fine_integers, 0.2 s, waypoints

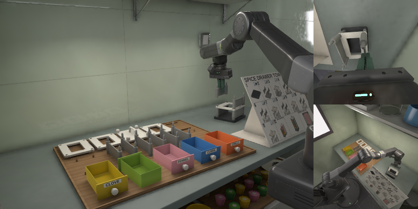R 735 -377 153, 4 -19 -98, 98 22 -1, 3. Base. Camera -141 702 410, 78 -57 -24, -59 -80 -3
73498,-37748,15304,18631,23313,-1945,324,0,0,0

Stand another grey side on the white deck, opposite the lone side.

73655,-39166,13372,18885,22990,-1964,24,4,3,0
